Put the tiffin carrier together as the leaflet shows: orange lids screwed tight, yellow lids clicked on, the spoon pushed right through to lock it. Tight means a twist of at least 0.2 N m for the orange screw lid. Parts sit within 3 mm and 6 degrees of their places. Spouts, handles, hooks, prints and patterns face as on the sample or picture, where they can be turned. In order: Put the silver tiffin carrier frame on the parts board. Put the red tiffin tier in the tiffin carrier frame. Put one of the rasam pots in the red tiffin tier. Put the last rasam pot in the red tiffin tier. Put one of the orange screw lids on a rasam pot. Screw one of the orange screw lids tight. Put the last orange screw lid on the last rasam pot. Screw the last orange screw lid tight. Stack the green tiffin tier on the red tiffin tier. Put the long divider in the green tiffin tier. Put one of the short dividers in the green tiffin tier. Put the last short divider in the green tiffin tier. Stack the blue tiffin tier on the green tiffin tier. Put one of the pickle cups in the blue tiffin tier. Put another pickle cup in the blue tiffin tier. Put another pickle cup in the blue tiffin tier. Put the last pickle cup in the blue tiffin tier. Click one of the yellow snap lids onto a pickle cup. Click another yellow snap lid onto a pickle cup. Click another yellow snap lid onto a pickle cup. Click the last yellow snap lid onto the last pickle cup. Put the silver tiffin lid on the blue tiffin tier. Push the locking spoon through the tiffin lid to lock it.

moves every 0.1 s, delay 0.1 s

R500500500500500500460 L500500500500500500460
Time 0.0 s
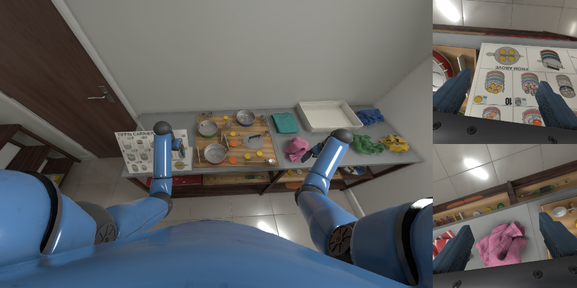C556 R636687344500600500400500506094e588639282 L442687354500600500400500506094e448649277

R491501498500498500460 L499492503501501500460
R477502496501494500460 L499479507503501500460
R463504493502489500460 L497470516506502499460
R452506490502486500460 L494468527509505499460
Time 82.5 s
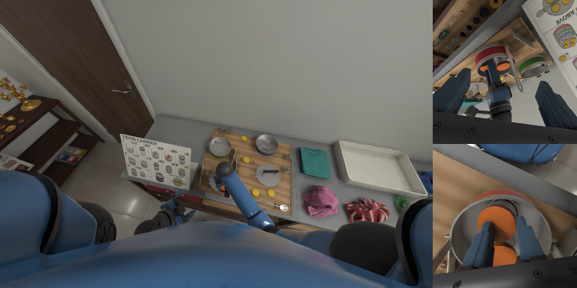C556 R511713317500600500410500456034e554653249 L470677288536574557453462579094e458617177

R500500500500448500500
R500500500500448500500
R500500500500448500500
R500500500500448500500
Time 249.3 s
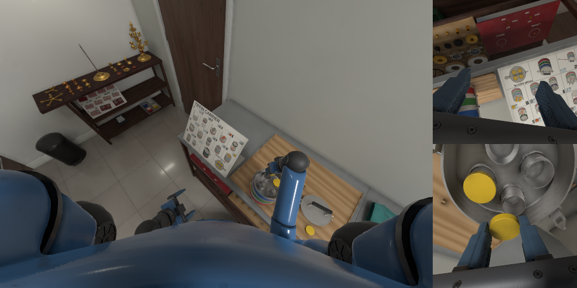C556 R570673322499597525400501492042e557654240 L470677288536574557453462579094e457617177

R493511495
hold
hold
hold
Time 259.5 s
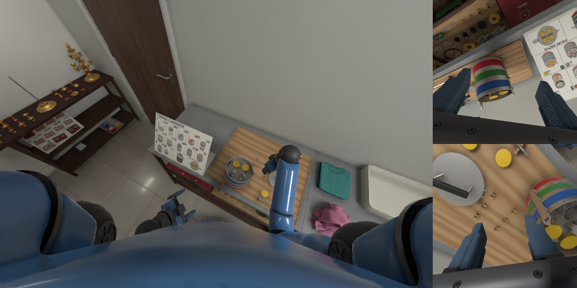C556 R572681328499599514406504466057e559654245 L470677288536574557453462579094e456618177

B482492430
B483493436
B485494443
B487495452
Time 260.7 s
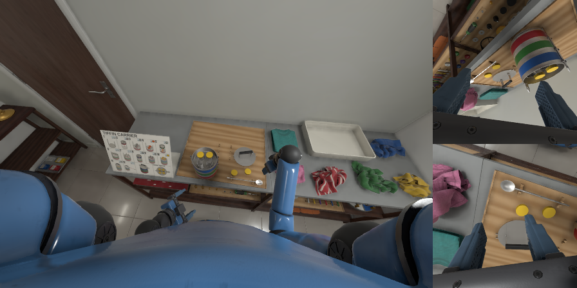C556 R572681328499599514406504466057e558654247 L470678288536574557453462579094e457617176

hold
R496509504499498500500
R492520510498496500500
R488529514497495500500
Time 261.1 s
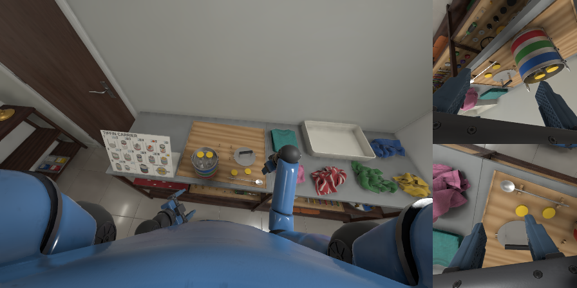C556 R571683329499599513407504465057e558654248 L470677288536574557453462579094e457618177

R485535517497494500500
R484538518497493499500
R484538518496493499500
R485538518496493500500
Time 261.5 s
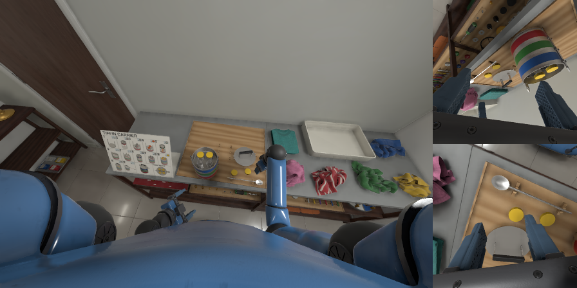C556 R565698336499600508410503456057e558653252 L470678288536574557453462579094e457617177

R485538518497493500500
R486535516498494499500
R488530514498494499500
R491521511498496500500
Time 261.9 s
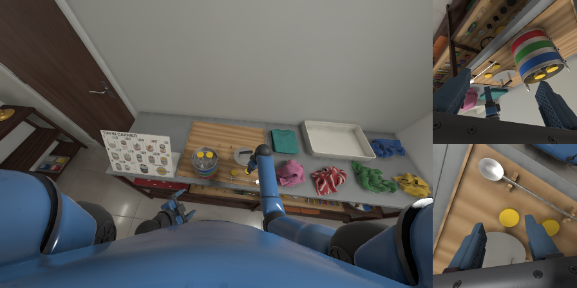C556 R559713343499600503415501448057e558652262 L470677288536574557453462579094e457618177

R494513507499498500500
R497506502
R499501500500499500500
hold
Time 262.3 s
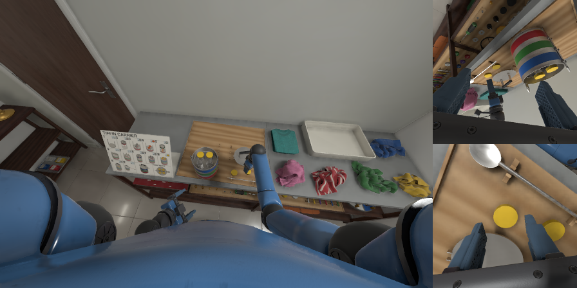C556 R555722346500600500418500443057e557650267 L470678288536574557453462579094e457617177

hold
R500509500
R499518501
R499520501
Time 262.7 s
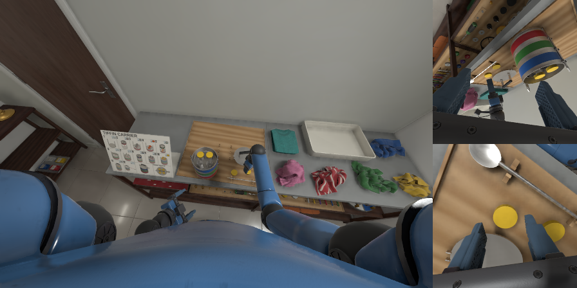C556 R555723347500600500418500443057e557650268 L470678288536574557453462579094e457618177

R500518500
R500514499
R500510500
R500505500
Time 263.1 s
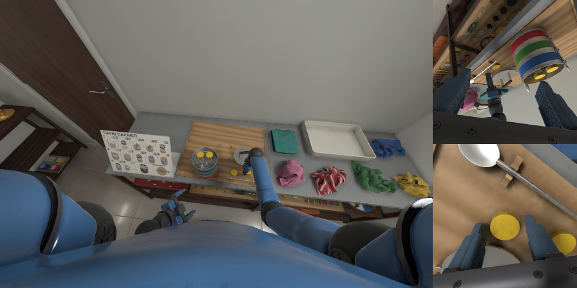C556 R555731347500600500418500443057e557650270 L470678288536574557453462579094e457618177

hold
R500500500
hold
R500500500500500500460
R500500500500500500460
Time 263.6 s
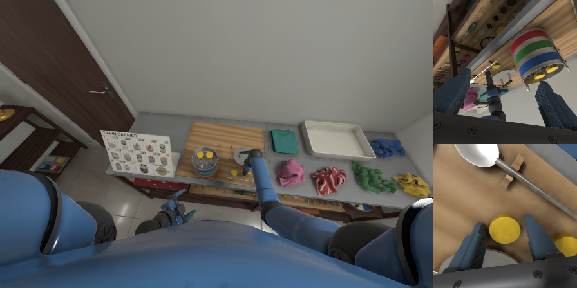C556 R555733347500600500418500443057e557649271 L470678288536574557453462579094e457618177

R500500500500500500460
R500499500500500500460
R500499500500500500490
R500500500500500500490
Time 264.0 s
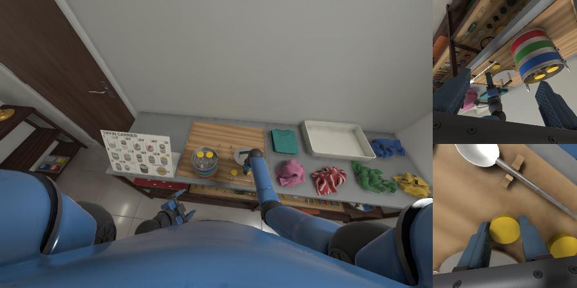C556 R555733347500600500418500443042e557649271 L470678288536574557453462579094e457618177

R500500500500500500490
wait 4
R497486498
R492473495
R480467489500498500500
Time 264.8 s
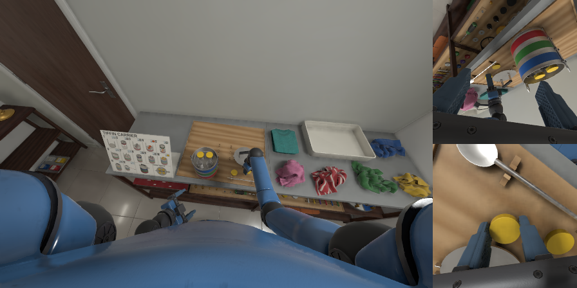C556 R554728346500600500418500443042e557650269 L470678288536574557453462579094e457618177

R469465483500497500500
R464465480500497500500
R462466481499497500500
R461466485499497500500
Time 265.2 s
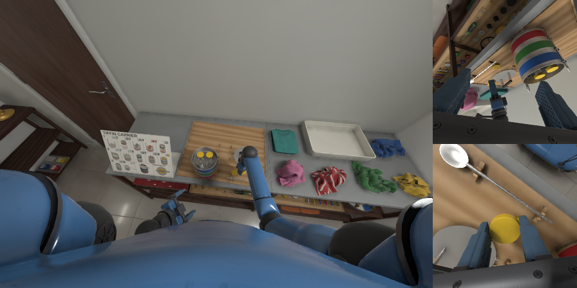C556 R541713339500600501420501439042e555652261 L470678288536574557453462579094e457618177

R460466490499497501500
R458466496499497501500
R457467502500497500500
R457468507500497500500
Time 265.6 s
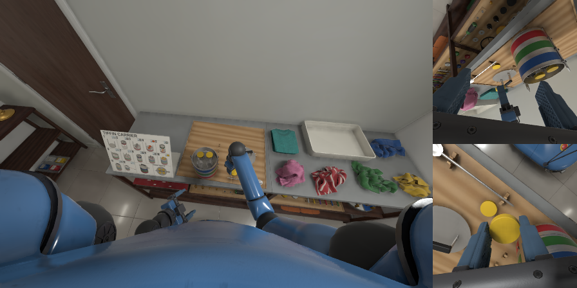C556 R525700336500600500423500436042e551652261 L470678288536574557453462579094e457618177

R457469511499497501500
R456472514499497501500
R456478515500497500500
R460497514500498500500
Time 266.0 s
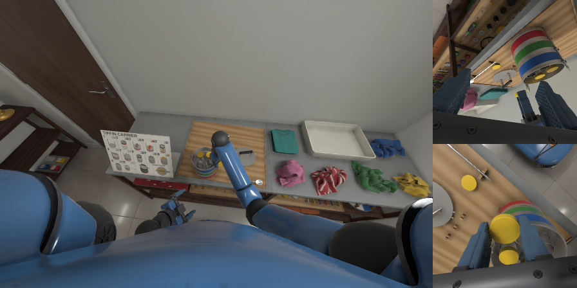C556 R503685341500600500426500432042e542648272 L470678288536574557453462579094e457618177

R467517513500498501500
R481526508
R493525503
R499515499
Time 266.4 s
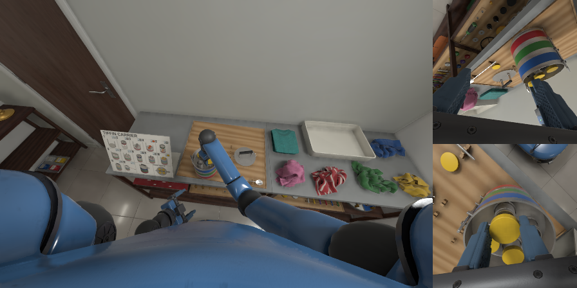C556 R492692345500600499428500431042e535643279 L470678288536574557453462579094e457617177

R501505499
hold
hold
hold
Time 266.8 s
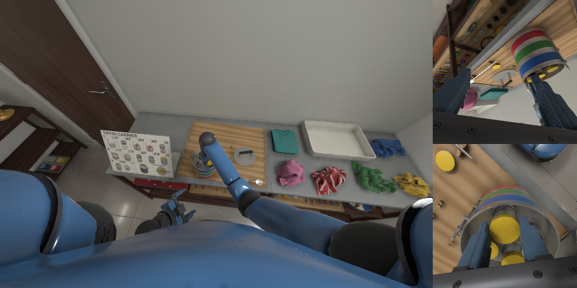C556 R491695345499600500428500431042e535644278 L470678288536574557453462579094e457618177

R500501500
R500503500
R501504500
R501504500
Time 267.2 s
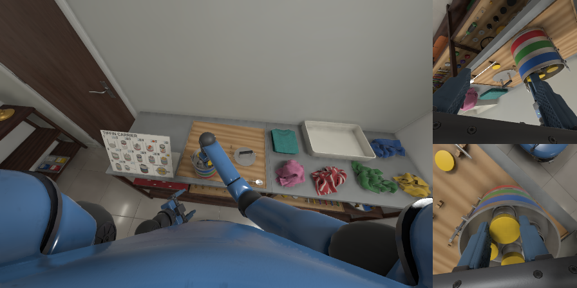C556 R491695345499600500428500431042e535644278 L470678288536574557453462579094e457618177

R500504500
R499504500
R500504500
R500504500
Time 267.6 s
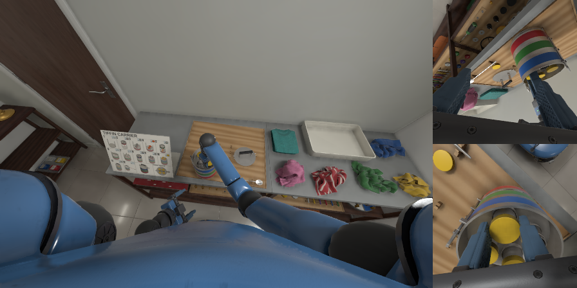C556 R491697345499600500428500431042e535644278 L470678288536574557453462579094e457618177

hold
hold
R501505499500500499500
R501510499499500499500
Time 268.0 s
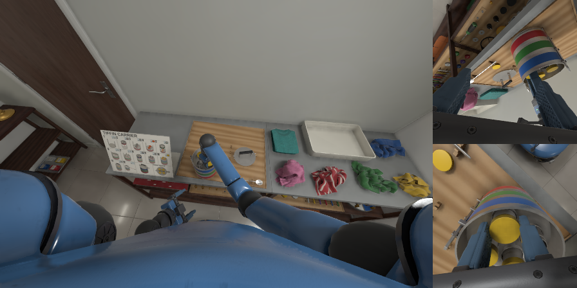C556 R491698345500600500428500431042e535644278 L470678288536574557453462579094e457618177

R501514498
R501516498498500499500
R502516498
hold
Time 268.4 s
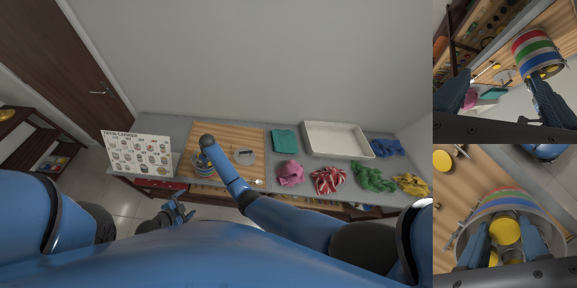C556 R491700346500600500428500431043e534643280 L470678289536574557453462579094e457618178

hold
hold
R501506499500500500510
R500501499501500500508
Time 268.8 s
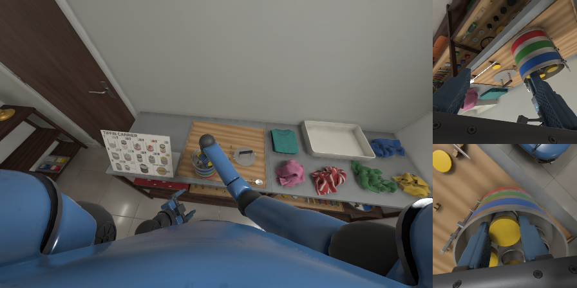C556 R491700346500600500428500431042e534643280 L470678288536574557453462579094e457618178

R500500500
R500500500
hold
hold
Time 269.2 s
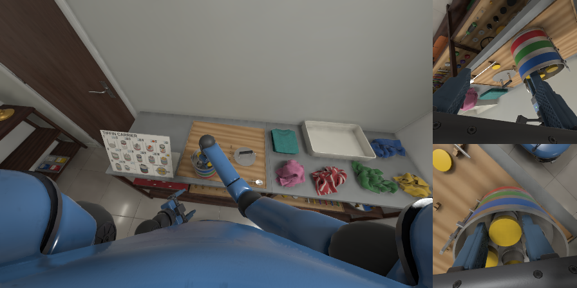C556 R491700345501600500428500431050e535644278 L470677288536574557453462579094e457618176

hold
hold
hold
hold
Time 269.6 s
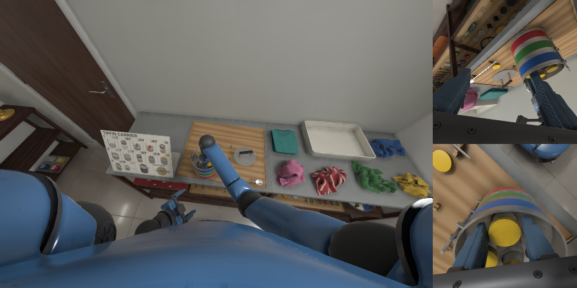C556 R491700345500600500428501431050e535644278 L470677288536574557453462579094e457618177

hold
R500486500
R502472499500501501508
R511466494500504501500
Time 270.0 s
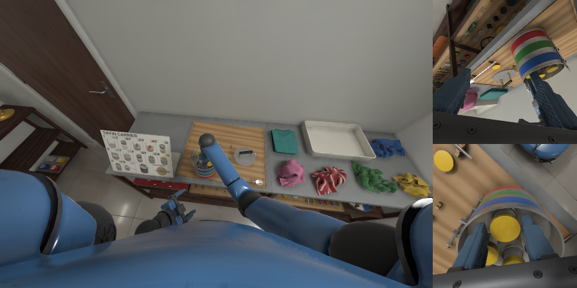C556 R491695345500600500428500431050e535644278 L470677288536574557453462579094e457618177

R522469488500508500500
R531487483500513499500
R538510480499517499500
R539524483499518500500
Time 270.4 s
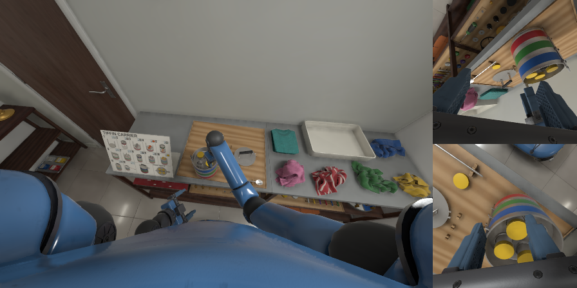C556 R502687339500600501418500443058e540647273 L470678288536574557453462579094e457618177

R537528488500518500500
R535530494500517500500
R531530501500517500500
R527530509500518500500
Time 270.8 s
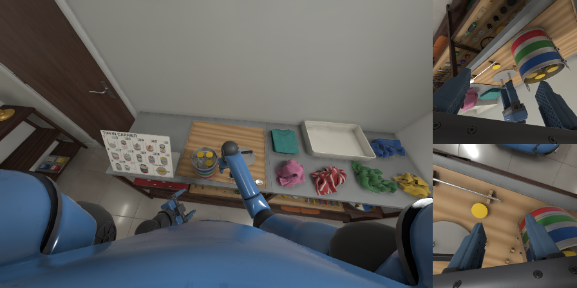C556 R519700335500600500406500467058e548651263 L470677288536574557453462579094e457618177

R525530515500518499500
R523531518500517499500
R520532518500515500500
R514528513501511500500
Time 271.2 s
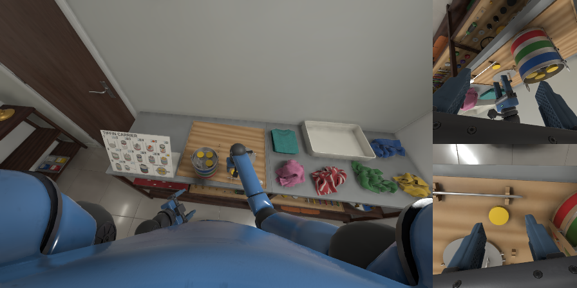C556 R529714342500600499400500494058e551651265 L470677288536574557453462579094e457618177

R507522506501506500500
R502512502
hold
hold
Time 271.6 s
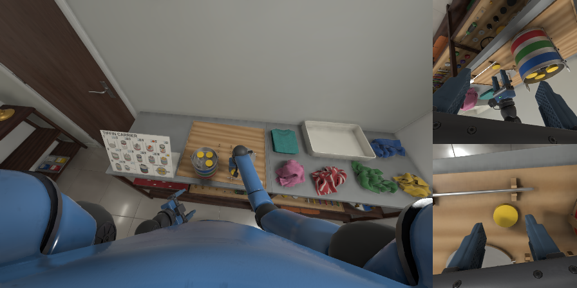C556 R532722345500600500400500502058e551650268 L470678288536574557453462579094e457618177

hold
R500509500
R499518501
R499520501
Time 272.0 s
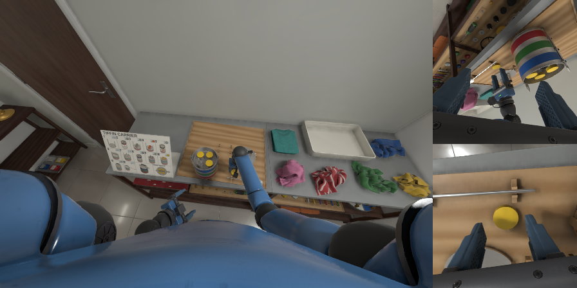C556 R532725345500600500400500502058e551650268 L470678288536574557453462579094e457618177

R499517500
R500514500
R500511500
R500506500
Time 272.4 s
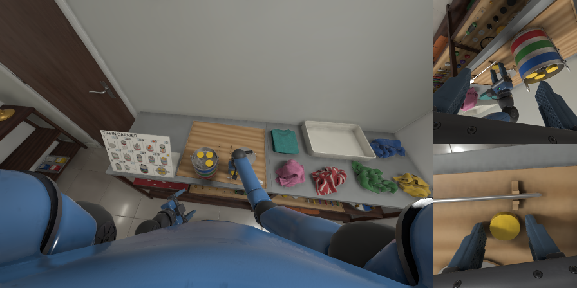C556 R532731345500600500400500502058e550649271 L470678288536574557453462579094e457618177

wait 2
R500499500500500500460
R500500500500500500460
R500500500500500500460
R500500500500500500460
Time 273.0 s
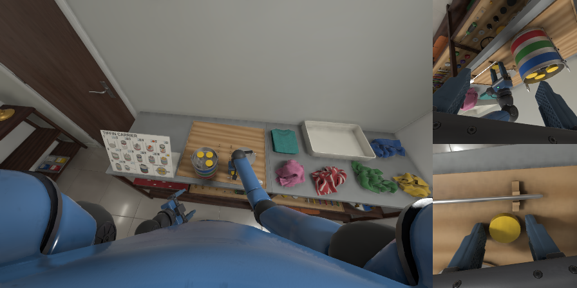C556 R532733345500600500400500502058e550649271 L470678288536574557453462579094e457618177

R500499500500500500460
R500499500500500500490
R500500499500500500490
R500500499500500500490
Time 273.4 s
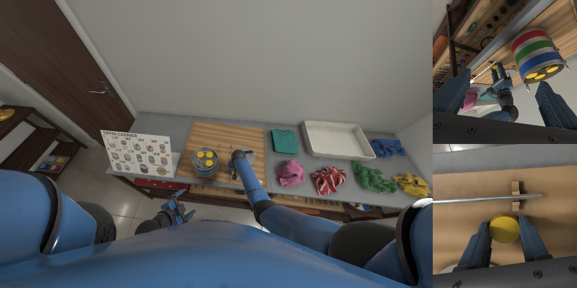C556 R532733345500600500400500502041e550649271 L470678288536574557453462579094e457618177

hold
R500500500
hold
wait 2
R500488500
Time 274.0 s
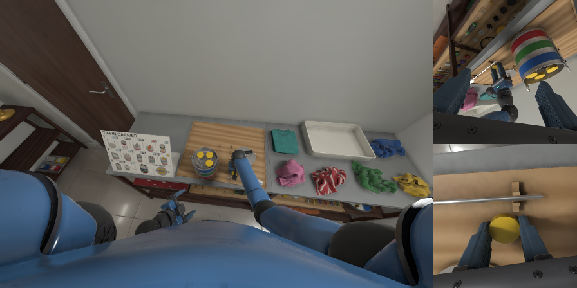C556 R532733345500600500400500502041e550649271 L470678288536574557453462579094e457618177

R500474500
R497463499500501500500
R494456498499503500500
R487455495499506499500
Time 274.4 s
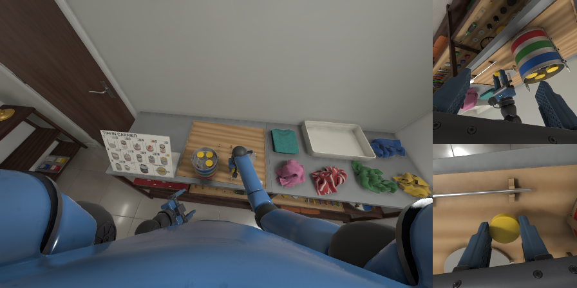C556 R531720345500600501400500503041e551650268 L470678288536574557453462579094e457618177

R480455493500509499500
R473458491500512500500
R467462489499515501500
R463467488499517500500
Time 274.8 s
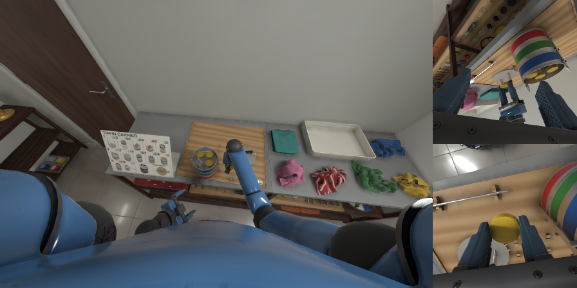C556 R521701341500600501402500519041e549650266 L470678288536574557453462579094e457618177

R461471488500518500500
R460473488500518500500
R460474490499517501500
R459476494500517501500
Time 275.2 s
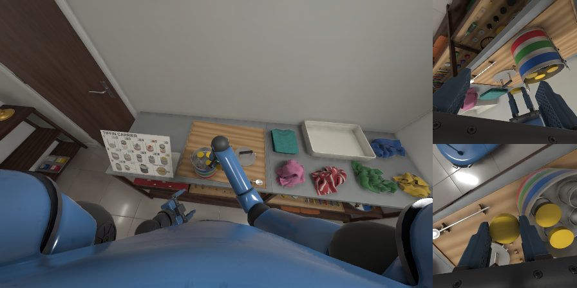C556 R504688336501600500410500544041e543649268 L470678288536574557453462579094e457618177

R458480498500518500500
R459489509499516500500
R461500521500513501500
R468516525500510501500
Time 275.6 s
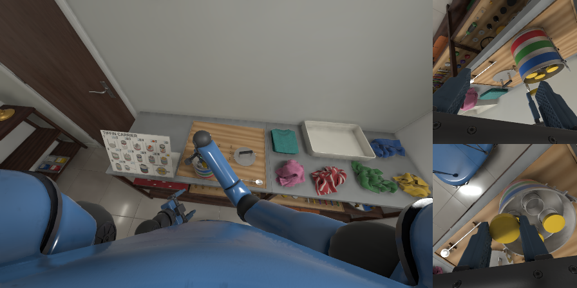C556 R486681337501600500424501565041e533645275 L470677288536574557453462579094e457618177

R478529523500506501500
R489530515501503501500
R496525506
R500514501
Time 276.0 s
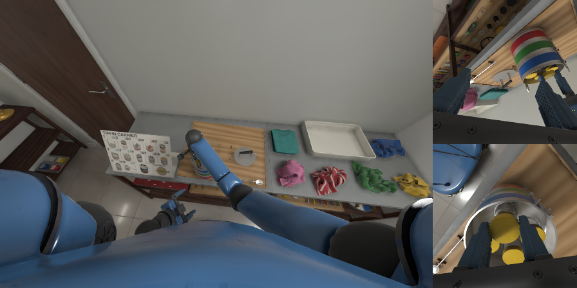C556 R477692345500600499430501572041e527638282 L470678288536574557453462579094e457617176

R501504500
hold
hold
hold
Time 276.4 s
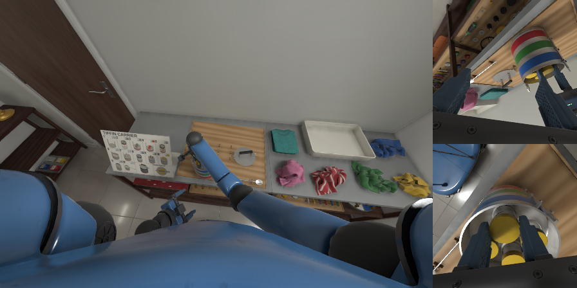C556 R477695346500600500430500572041e526639283 L470678288536574557453462579094e457618177

R500502500
R500503500
R500504500
R500504500
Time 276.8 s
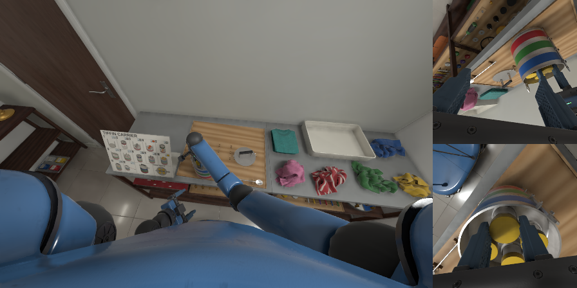C556 R477696345500600500430500572041e526639282 L470678288536574557453462579094e457618177

R500504500
R500504500
R500500500
hold
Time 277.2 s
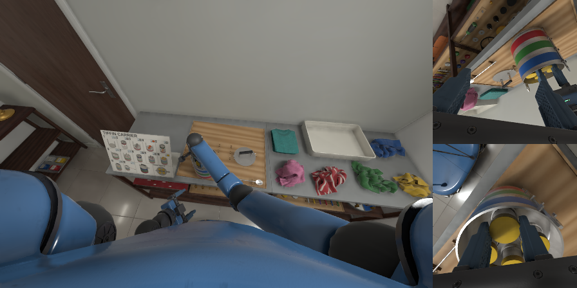C556 R477697346500600500430500572041e526639283 L470678288536574557453462579094e457618177

hold
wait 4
R500500501
hold
R500500501
